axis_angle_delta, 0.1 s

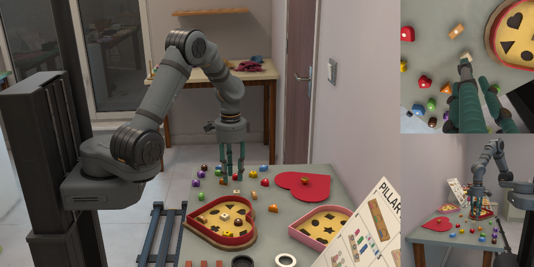R 412 182 74, 0 -1 -100, 18 -98 1, 41. Base. Camera 404 -950 696, -7 92 -38, 100 6 -6

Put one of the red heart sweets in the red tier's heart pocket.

position: 0.8 5.0 -0.8; rotation: 0.40 -0.30 0.86 1.0
base: 0.0 0.0 0.0
